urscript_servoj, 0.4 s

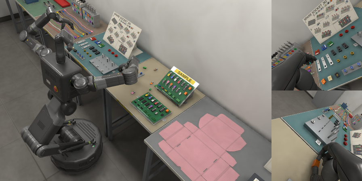R joints -66 139 59 89 140 -53 -70, 499 -141 10, 0 -1 -100, -8 100 -1, 7, tips 18 31 106, 18 62 108, 7 43 65, -9 41 57, -21 40 52. L joints 116 92 -66 116 93 -95 24, 361 432 236, 0 0 -100, -100 0 0, 96, tips 15 12 123, 21 -106 124, 4 -106 125, -13 -107 122, -28 -104 102. Torso joints 215. Base. Camera -560 -1250 1346, 53 47 -70, 70 -71 5
servoj([-1.1516, 2.4326, 1.0380, 1.5468, 2.4488, -0.9319, -1.2163]) # right
rq_move(236) # right
set_thumb([0.018, 0.031, 0.106]) # right
set_index([0.018, 0.062, 0.108]) # right
set_middle([0.007, 0.043, 0.065]) # right
set_ring([-0.009, 0.041, 0.057]) # right
set_little([-0.021, 0.040, 0.052]) # right
servoj([2.0213, 1.6090, -1.1480, 2.0255, 1.6283, -1.6625, 0.4235]) # left
rq_move(0) # left
set_thumb([0.015, 0.012, 0.123]) # left
set_index([0.021, -0.106, 0.124]) # left
set_middle([0.004, -0.106, 0.125]) # left
set_ring([-0.013, -0.107, 0.122]) # left
set_little([-0.028, -0.104, 0.102]) # left
set_torso([0.215])
set_base([0.000, 0.000, 0.0000])

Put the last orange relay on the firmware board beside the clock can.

servoj([-1.0306, 2.3107, 1.0065, 1.6261, 2.4311, -0.9495, -1.1079]) # right
rq_move(255) # right
set_thumb([0.019, 0.038, 0.103]) # right
set_index([0.020, 0.053, 0.104]) # right
set_middle([0.007, 0.044, 0.063]) # right
set_ring([-0.010, 0.042, 0.056]) # right
set_little([-0.021, 0.041, 0.051]) # right
servoj([2.0220, 1.6082, -1.1472, 2.0270, 1.6284, -1.6638, 0.4255]) # left
set_base([0.000, 0.000, 0.0005])
